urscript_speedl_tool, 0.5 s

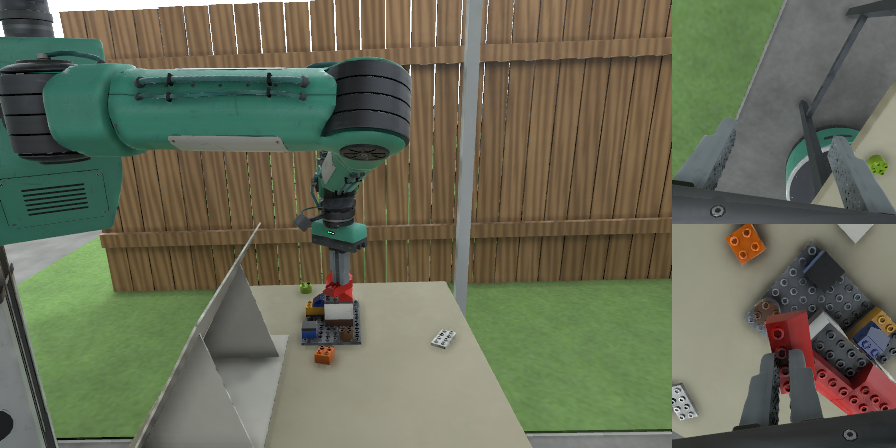R -3 382 871, 1 100 1, -78 0 63, 9. L -19 309 1334, 0 100 0, 23 0 -97, 73. Base. Camera 521, -1 29 96, 100 4 0

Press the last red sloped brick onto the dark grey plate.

speedl(in_tool([-0.054, 0.090, -0.009, 0.00, -0.01, -1.13]), a=5) # right
rq_move(254) # right
speedl(in_tool([0.000, 0.000, 0.000, 0.00, 0.00, 0.00]), a=5) # left
rq_move(86) # left
set_base([0.000, 0.000, 0.000])
